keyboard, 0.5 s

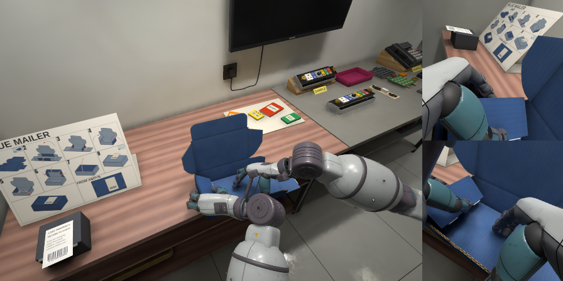R 114 664 401, -27 91 -30, -60 9 80, 111, tips 24 -9 153, 30 124 155, 8 122 153. L -46 645 401, -27 66 70, 95 8 30, 50, tips 24 -21 153, 30 -90 155, 6 -92 154. Base. Camera 697, -3 69 72, 100 4 0

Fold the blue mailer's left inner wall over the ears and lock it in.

R> x1 L> d4 r2 s2 x1
